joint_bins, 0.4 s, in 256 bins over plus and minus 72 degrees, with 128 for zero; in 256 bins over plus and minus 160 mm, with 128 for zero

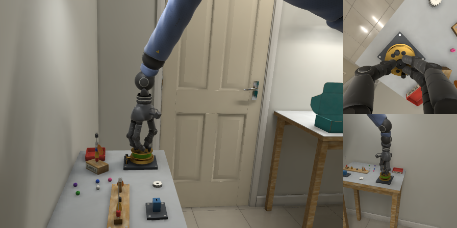R joints 114 18 138 92 33 20 133, 663 -731 82, 0 0 -100, 90 43 0, 12, tips 0 -19 175, 15 14 176, -15 17 177. Torso joints 814. Base. Camera 1007 336 505, -39 -89 -25, -92 39 5

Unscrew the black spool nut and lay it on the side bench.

119 120 114 126 148 121 58 0 128 126 130 128 130 129 128 128 128 128 128 128 128
